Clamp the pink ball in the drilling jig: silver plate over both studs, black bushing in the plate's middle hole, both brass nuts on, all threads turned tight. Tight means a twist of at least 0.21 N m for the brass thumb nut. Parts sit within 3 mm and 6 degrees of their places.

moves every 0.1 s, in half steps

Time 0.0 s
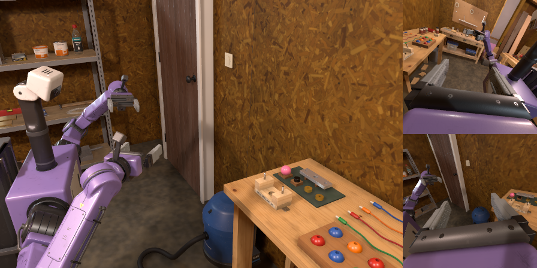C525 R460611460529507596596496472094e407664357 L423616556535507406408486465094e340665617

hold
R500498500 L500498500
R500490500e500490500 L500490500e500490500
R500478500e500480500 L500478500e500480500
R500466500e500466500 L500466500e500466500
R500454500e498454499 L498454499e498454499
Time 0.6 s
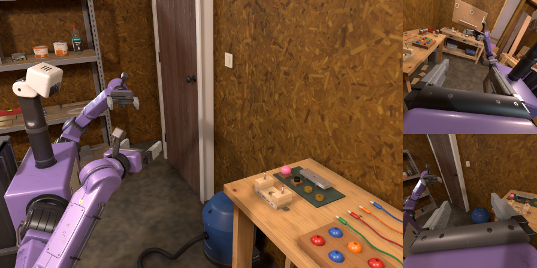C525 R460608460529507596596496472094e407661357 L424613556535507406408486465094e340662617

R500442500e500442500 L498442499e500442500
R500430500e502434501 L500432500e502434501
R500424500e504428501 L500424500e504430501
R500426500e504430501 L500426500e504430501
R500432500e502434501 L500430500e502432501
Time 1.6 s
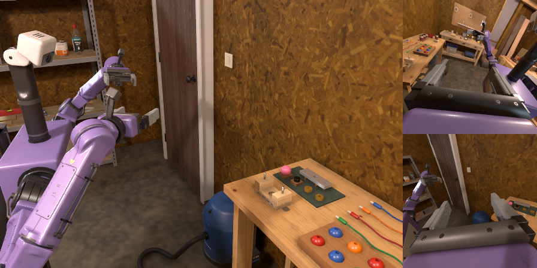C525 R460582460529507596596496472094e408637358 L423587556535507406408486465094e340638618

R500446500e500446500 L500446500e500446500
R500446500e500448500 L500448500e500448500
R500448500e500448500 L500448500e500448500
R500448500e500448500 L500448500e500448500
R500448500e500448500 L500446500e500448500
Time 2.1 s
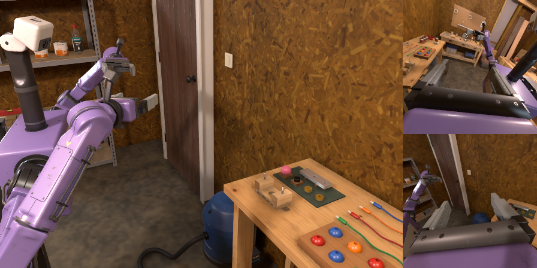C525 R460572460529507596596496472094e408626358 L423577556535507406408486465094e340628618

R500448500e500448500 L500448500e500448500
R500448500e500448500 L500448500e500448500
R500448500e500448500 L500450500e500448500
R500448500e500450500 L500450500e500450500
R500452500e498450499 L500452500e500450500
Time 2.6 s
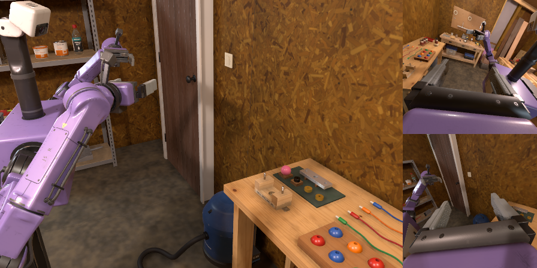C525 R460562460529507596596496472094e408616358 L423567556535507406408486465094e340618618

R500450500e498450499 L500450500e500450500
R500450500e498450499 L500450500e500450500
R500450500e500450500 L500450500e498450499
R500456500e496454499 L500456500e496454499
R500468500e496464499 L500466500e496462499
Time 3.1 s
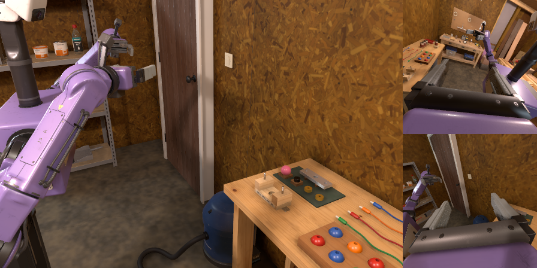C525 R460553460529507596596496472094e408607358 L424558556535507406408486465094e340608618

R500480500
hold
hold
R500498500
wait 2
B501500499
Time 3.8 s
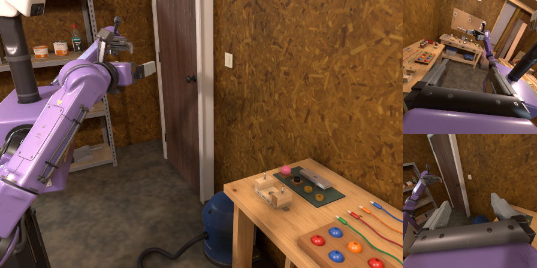C525 R460551460529507596596496472094e407604357 L424556556535507406408486465094e340605617

B503500493
B507500484
B512500473
R505500497 L505500497 B517499464
B521499455
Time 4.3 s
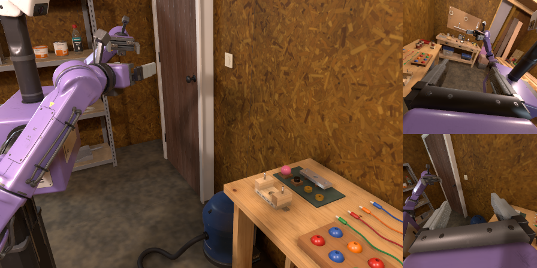C525 R462551454535507593594496465094e403604355 L433556552528507404405486471094e354605619

B525499448
B529499442
R501500498 B532498434
B534498428
L503500497 B536497424
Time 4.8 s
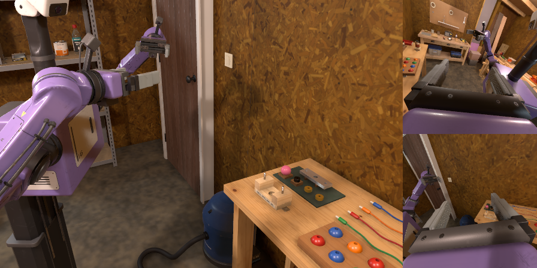C525 R468551436553507584585496447094e388604350 L458556538508507401401486491094e400605619

B538497421
R499500497 B539497418
R499500497 B540497418
B540497418
B539497418
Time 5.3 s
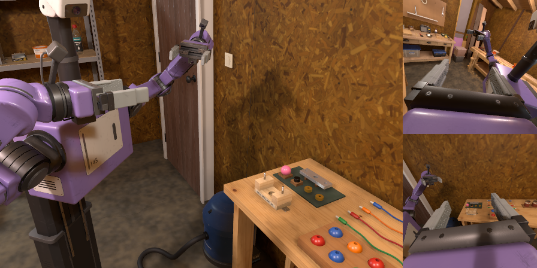C525 R469551404578507563563496422094e368604349 L493556504476507403404486523094e459605602

B538497420
B536497424
B534497429
B532498435
B529498441
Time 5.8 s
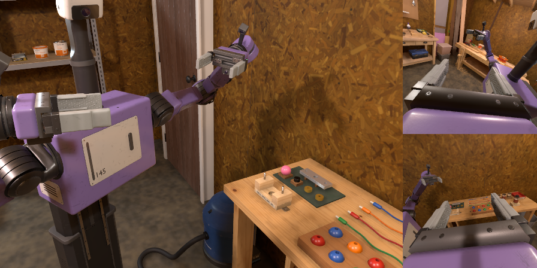C525 R462551378592507539539496408094e349604354 L513556467450507414414486549094e507605571

B525498448
B522498455
B518499465
R499498504 B513499474
B508499482
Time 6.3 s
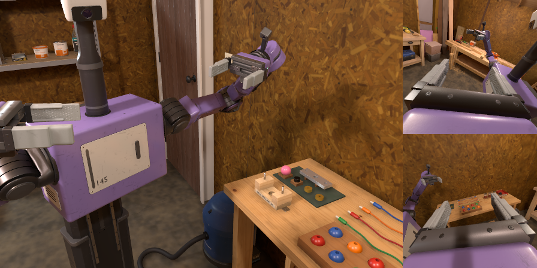C525 R455551365597507525525496403094e340604358 L519556445437507422422485561094e529605549

R500498506 B504499490
L498498506
hold
R500500500
hold
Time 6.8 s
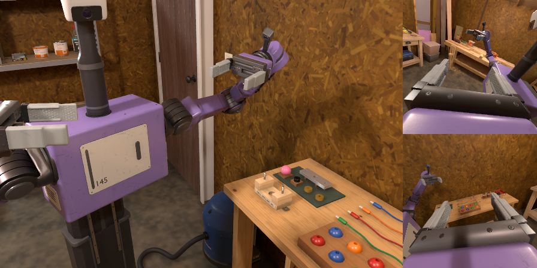C525 R454551364597507523523496403094e339604358 L519556444436507423423486562094e531605547

hold
R500500500 L503502499 B500500500
L511506497501496503500
L533520494505490506500
L564542489510480509500
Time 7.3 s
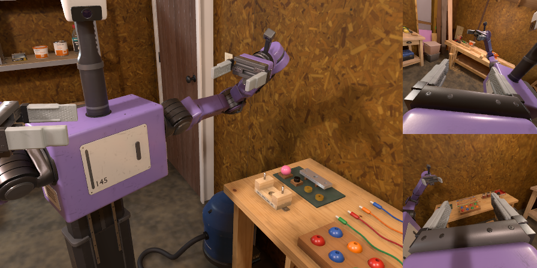C525 R454551364597507523523496403094e339604358 L521557443437507422422485561094e531605547

L598570487516468516500
L634602487523456522500e469528526
L662636498530444526500e458530533
L681672517537436528500e448528538
L694708544547426529500e438524544
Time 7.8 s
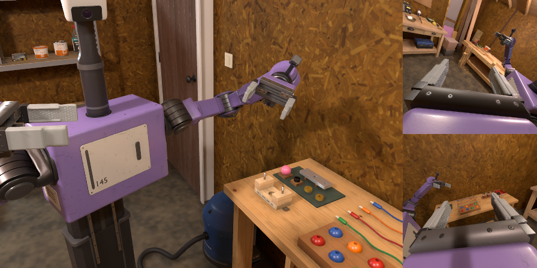C525 R454551364597507523523496403094e339604358 L542574441457511411413468538094e525611551

L697742580556420530500e429516547
L688770624564416528500e419504550
L668782672573414527500e410486554
L639782719578414524500e407472551
L604764759583418522500e406456546
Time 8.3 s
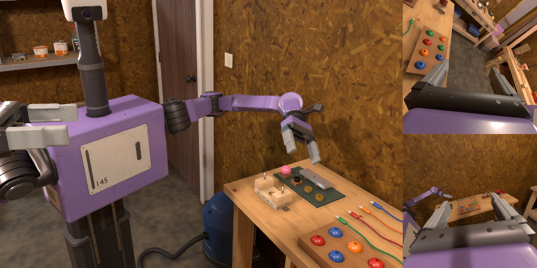C525 R454551364597507523523496403094e339604358 L581627464505547412420449468094e510612561

L568734787585424516500e410440539
L534696802586430514500e417432531
L509652800582440511500e428426522
L490608780577448507500e437426514
L479570747568460504500e450430507
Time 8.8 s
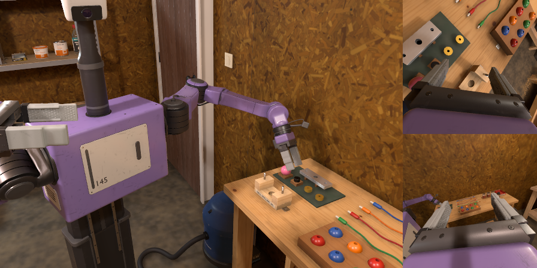C525 R454551364597507523523496403094e339604358 L589664519530585457452475416094e494600567

L474540704558468503500e461442503
L478520652543478503500e473454500
L484508598529486503500e484470499
Le494480498
L497500522
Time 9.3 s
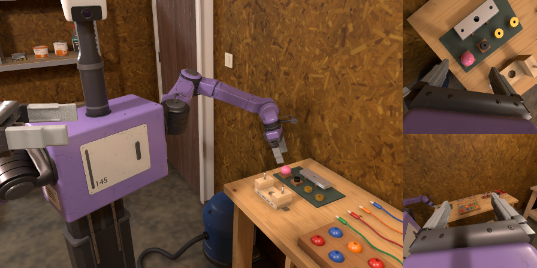C525 R454551364597507523523496403094e339604358 L586670548533594487465499406094e489592567

L500500508
hold
hold
hold
L506516495501500498468
L513534493
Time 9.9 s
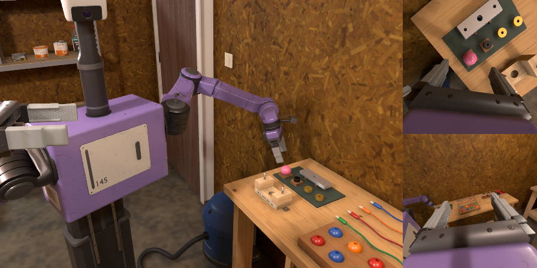C525 R454551364597507523523496403094e339604358 L586670549533594488466500406083e489591567

L520552489
L524562489
L526566489
L524564491
L521556492
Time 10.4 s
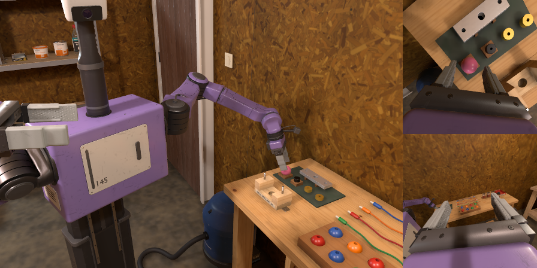C525 R454551364597507523523496403094e339604358 L590681547533594488466500406062e496596566

L517548493
L511532497
hold
hold
hold
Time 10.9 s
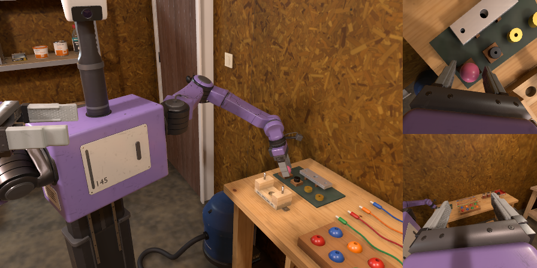C525 R454551364597507523523496403094e339604358 L592688546533594488466500406062e500599565

hold
L500500500500500500460
L500500500500500500460
L500500500500500500460
L500500500500500500490
L500498500500500500490
L500492500500500500490
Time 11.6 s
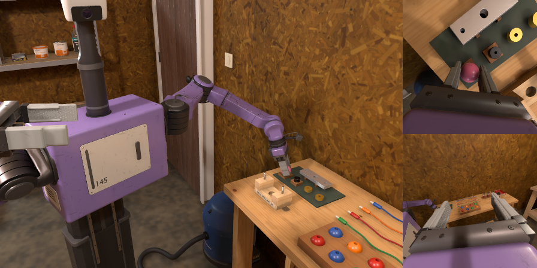C525 R454551364597507523523496403094e339604358 L592688546533594488466500406041e500599565

L499482497500502500500
L497464491500510500500
L494452479501520503500
L488458452501532503500
L480472423501540504500e505484497
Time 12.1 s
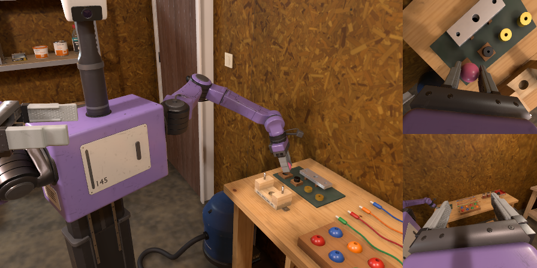C525 R454551364597507523523496403094e339604358 L591682543532594486458501409041e498597566

L477488399501544504500e516488495
L474496387501546503500e523490493
L469500385501546503500
L461500389501544503500
L453500404501534503500
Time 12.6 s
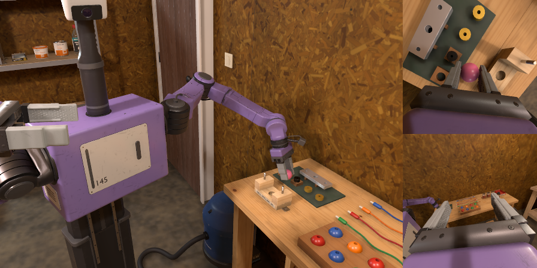C525 R454551364597507523523496403094e339604359 L586680523524595479433500426041e501595565

L448500419501522503500
L441500435500512500500
L437500447
L437500459
L443500468
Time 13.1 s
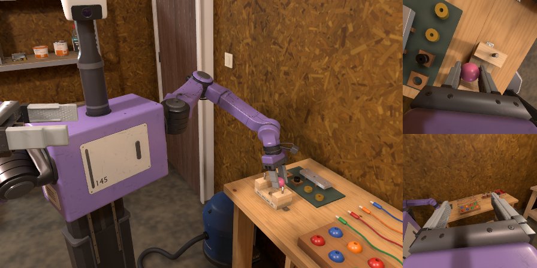C525 R454551364597507523523496403094e339604359 L575680510522595477426501433041e499594565

L460500479499500502500e484488503
hold
hold
hold
hold
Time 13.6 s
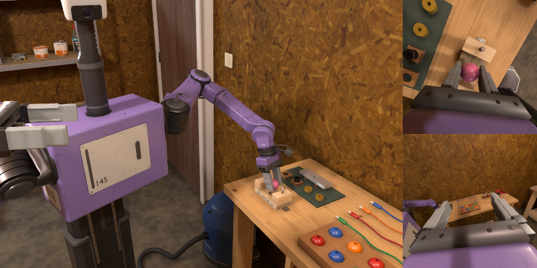C525 R454551364597507523523496403094e339604358 L570680507521595477426500433041e497593566

hold
L499516502
L499532502
L501540503
L500536500
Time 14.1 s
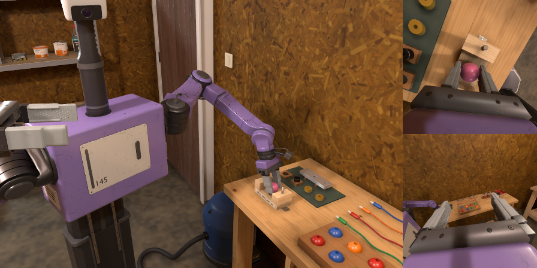C525 R454551364597507523523496403094e339604358 L570685508521595476426500433041e499594565

L500524500
hold
hold
hold
hold
hold
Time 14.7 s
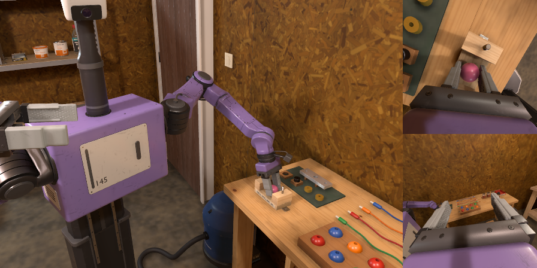C525 R454551364597507523523496403094e339604358 L570687508521595477426500433041e500594565

L500500500500500500521
hold
L500500500
hold
L500488500
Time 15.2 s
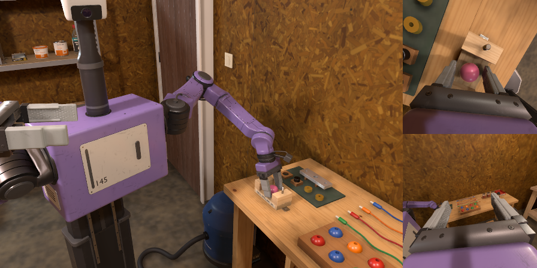C525 R454551364597507523523496403094e339604358 L570687508521595477426500433062e500594565

L500468500
L500442500500502500500
L500420500502504501500
L514412509502508501500
L541418523503512503500e503484497
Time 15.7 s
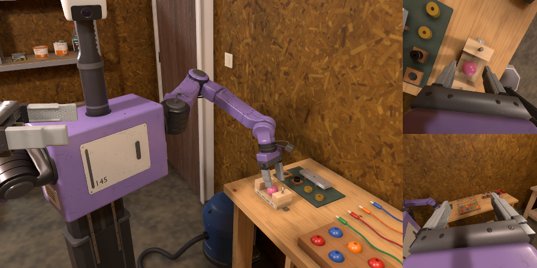C525 R454551364597507523523496403094e339604358 L571675508521595477424501435062e496592566

L574438540505514504500e533490489
L600466554505516506500
L617492562505516504500
L624510566505516504500
L624522566505516504500
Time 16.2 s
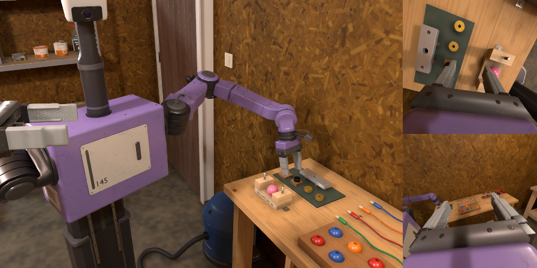C525 R454551364597507523523496403094e339604358 L591670519515596478418500443062e506593563

L623528568506518502500
L621532567506516502500
L618532564506516502500
L604528557506514502500
L582522546
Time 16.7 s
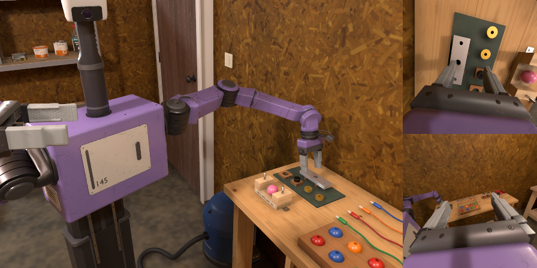C525 R454551364597507523523496403094e339604358 L613676531510597479412499452062e525600552

L555514532504506499500
L530508518
L512504508503502499500
hold
hold
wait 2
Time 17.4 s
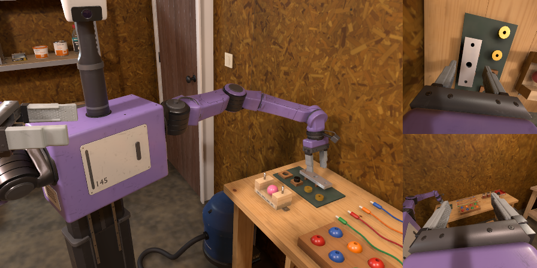C525 R454551364597507523523496403094e339604358 L618677534510598480411500454062e532603546

L502516501
L502532501
L502550501
L502558501
L502558501501500498500
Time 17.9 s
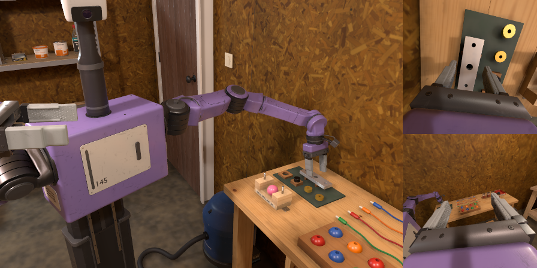C525 R454551364597507523523496403094e339604358 L619683534510598480411500454062e533604544

L501550503
L500534500
hold
hold
hold
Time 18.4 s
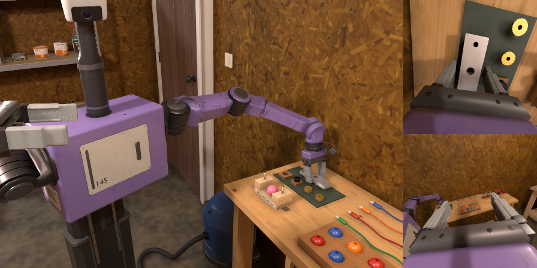C525 R454551364597507523523496403094e339604358 L619690534511597481411501454062e535605542

L500500500
hold
L500500500500500500460
L500500500500500500460
L500500500500500500460
L500500500500500500490
L500496500500500500490
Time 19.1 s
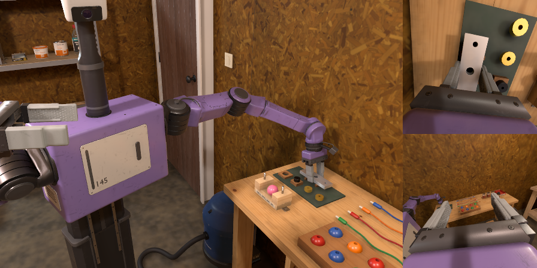C525 R454551364597507523523496403094e339604358 L619690534511597481411501454044e535605542

L498478499499500502490
L498454499
L498418499
L492392498
Re501500498 L469388486e452468548
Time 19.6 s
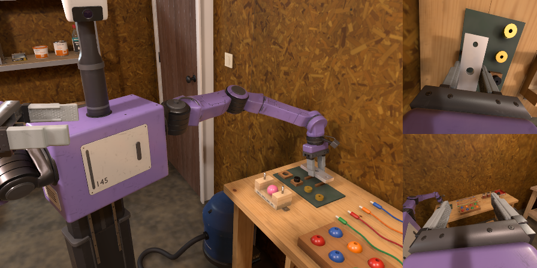C525 R455551364597507523523496403094e339604358 L619681534510598480411500454044e532603545

L438402470
L409432455
L388460442
L375482436
L368494432e414474548
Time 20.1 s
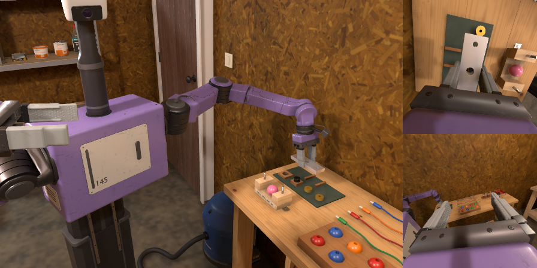C525 R454551364597507523523496403094e340604358 L603668526511598481411501454044e517597557

L366500431e416476541
L366502431e418472533
L372504435
L379502437
L403502449
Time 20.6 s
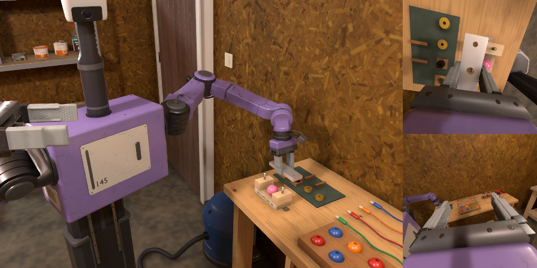C525 R454551364597507523523496403094e340604358 L579668514511598481411501454044e502593564

L426502462
L455502477
hold
hold
hold
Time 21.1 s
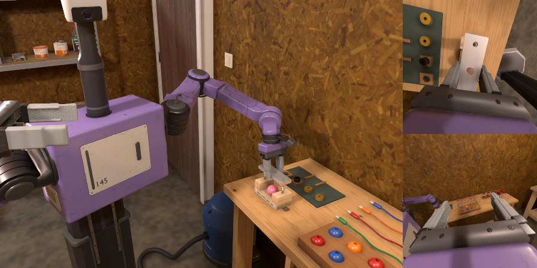C525 R454551364597507523523496403094e340604358 L569668509510598481411500454044e497592565

hold
L499510497
L499522497501500498500
L499528497
L501528498
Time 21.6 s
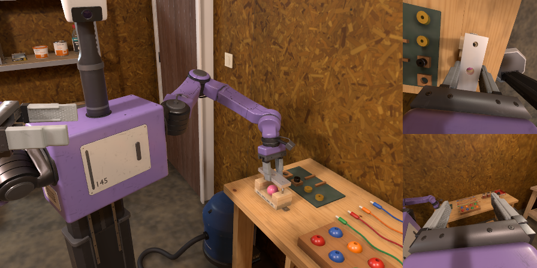C525 R454551364597507523523496403094e340605358 L569672509510598481411500454044e498592565

L500526500
L500528500
L498530499
L498532499
L498530499
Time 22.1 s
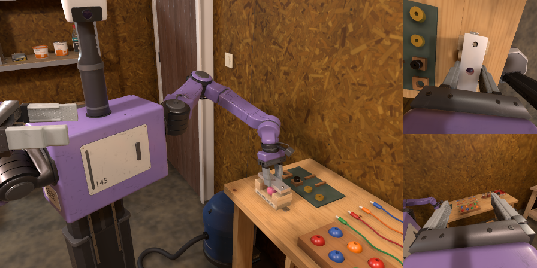C525 R454551364597507523523496403094e340604358 L569677509511598481411501454044e499594565

L499526502
hold
hold
L498502499
hold
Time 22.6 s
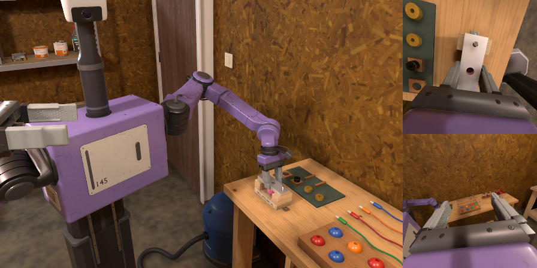C525 R454551364597507523523496403094e340604358 L569680509511597480411501454044e500595565

hold
hold
L498502499502500501510
L498502499502500501509
hold
hold
